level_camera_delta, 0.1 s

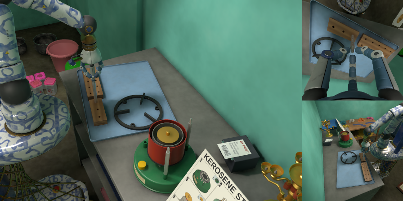R -223 861 1089, 0 100 0, -20 0 98, 15, tips 0 -16 146, 14 8 146, -13 8 146. Base. Camera 1052, 3 68 74, 100 -4 0

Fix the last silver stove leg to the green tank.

R500513500500500500487t500503499i496497498m504498498
